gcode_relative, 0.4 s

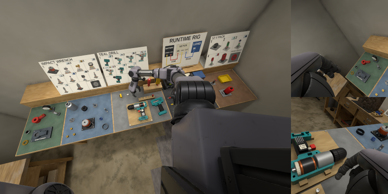R 302 -513 916, -28 2 -96, 55 82 -15, 33, tips 15 14 124, 23 79 126, 5 44 74, -11 40 66, -27 38 59. L 621 -50 1498, 0 0 -100, -100 0 0, 96, tips 15 12 123, 26 -105 124, 5 -106 125, -16 -106 122, -40 -102 103. Base. Head -83 62. Camera 168 -63 1723, 6 -46 -89, -99 -12 0

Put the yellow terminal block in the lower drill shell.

T1 G91 G1 X32.5 Y4.8 Z-0.5 A-0.4 B-3.2 C-28.4 S32.7
